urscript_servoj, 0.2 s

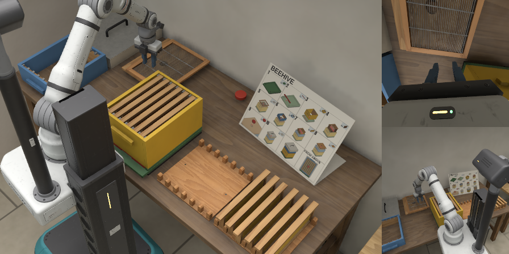R joints 71 42 95 0 44 1, 252 -542 152, 0 0 -100, -95 -31 0, 34. Torso joints 483. Base. Camera -1122 446 1552, 51 -45 -73, -67 -75 0
servoj([1.2318, 0.7280, 1.6564, 0.0040, 0.7600, 0.0243])
rq_move(175)
set_torso([0.483])
set_base([0.000, 0.000, 0.0000])

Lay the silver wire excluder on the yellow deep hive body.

servoj([1.2931, 0.8438, 1.4949, -0.0014, 0.8046, 0.0465])
